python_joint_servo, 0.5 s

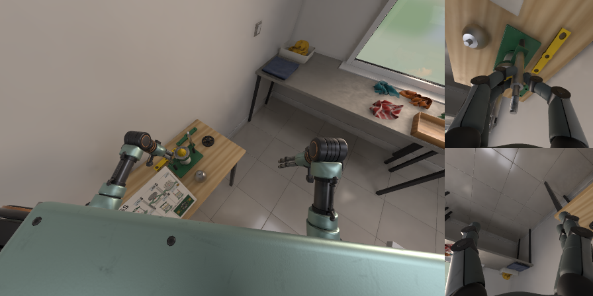R joints 0 7 127 0 -110 -89, 436 -283 313, 27 -11 -96, 1 99 -11, 126, tips 0 -75 146, 12 74 147, -12 74 147. L joints -1 27 99 32 -82 -95, 472 351 194, 25 -10 -96, 17 98 -6, 8, tips 0 14 145, 12 -10 147, -12 -13 146. Torso joints 945. Base. Camera 121 9 892, 53 6 -85, 12 -99 0
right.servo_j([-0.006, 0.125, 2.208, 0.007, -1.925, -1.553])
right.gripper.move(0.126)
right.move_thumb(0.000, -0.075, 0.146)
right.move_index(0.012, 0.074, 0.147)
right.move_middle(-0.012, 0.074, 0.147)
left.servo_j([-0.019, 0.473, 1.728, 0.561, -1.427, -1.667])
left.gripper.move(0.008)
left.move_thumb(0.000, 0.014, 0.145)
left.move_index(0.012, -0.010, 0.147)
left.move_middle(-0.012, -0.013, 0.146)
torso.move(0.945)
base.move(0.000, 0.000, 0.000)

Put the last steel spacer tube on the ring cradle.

right.servo_j([-0.008, 0.122, 2.213, 0.004, -1.926, -1.555])
left.servo_j([-0.122, 0.588, 1.844, 0.649, -1.412, -1.587])
left.gripper.move(0.014)
left.move_thumb(0.000, 0.017, 0.145)
left.move_index(0.012, -0.014, 0.147)
left.move_middle(-0.012, -0.017, 0.146)
